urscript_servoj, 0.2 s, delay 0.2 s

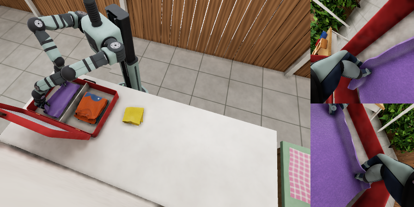R joints 116 -3 40 109 56 5 55, 445 -94 31, -14 12 -98, 75 -64 -18, 3, tips 11 28 105, 18 44 106, 3 43 107, -11 39 102. L joints 95 -3 47 48 29 -23 -65, 620 -8 34, -12 12 -99, -67 73 17, 1, tips 17 -27 106, 14 -43 105, 4 -40 106, -11 -39 102. Torso joints 721. Base. Camera 406 944 1082, -32 -36 -87, -74 67 0
servoj([2.0203, -0.0577, 0.6965, 1.9072, 0.9836, 0.0891, 0.9631]) # right
rq_move(247) # right
set_thumb([0.011, 0.028, 0.105]) # right
set_index([0.018, 0.044, 0.106]) # right
set_middle([0.003, 0.043, 0.107]) # right
set_ring([-0.011, 0.039, 0.102]) # right
servoj([1.6626, -0.0485, 0.8185, 0.8408, 0.5014, -0.4076, -1.1412]) # left
rq_move(251) # left
set_thumb([0.017, -0.027, 0.106]) # left
set_index([0.014, -0.043, 0.105]) # left
set_middle([0.004, -0.040, 0.106]) # left
set_ring([-0.011, -0.039, 0.102]) # left
set_torso([0.721])
set_base([0.000, 0.000, 0.0000])

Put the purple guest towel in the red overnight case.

servoj([2.0219, -0.0664, 0.6913, 1.9167, 0.9932, 0.1103, 0.9819]) # right
rq_move(255) # right
set_thumb([0.014, 0.049, 0.097]) # right
set_index([0.017, 0.034, 0.101]) # right
set_middle([0.004, 0.037, 0.103]) # right
set_ring([-0.011, 0.041, 0.102]) # right
servoj([1.6620, -0.0293, 0.8300, 0.8662, 0.4797, -0.3758, -1.1435]) # left
rq_move(255) # left
set_thumb([0.015, -0.048, 0.098]) # left
set_index([0.016, -0.033, 0.101]) # left
set_middle([0.003, -0.037, 0.103]) # left
set_ring([-0.011, -0.041, 0.102]) # left
set_base([0.000, 0.000, 0.0002])
